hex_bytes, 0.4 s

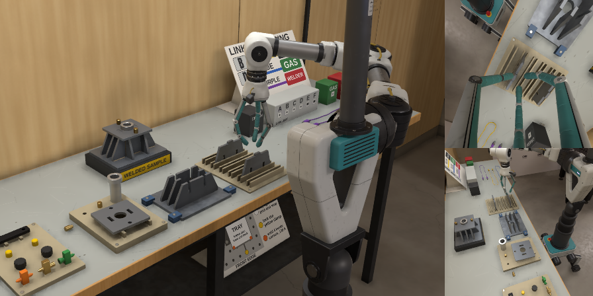R 114 749 1591, 0 100 0, -71 0 71, 29, tips 0 -21 200, 18 10 199, -18 11 199. Base. Camera 868, 1 44 90, 100 -2 0

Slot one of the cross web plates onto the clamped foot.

7E57F687D800800800D58800800800800800800800800800800800800
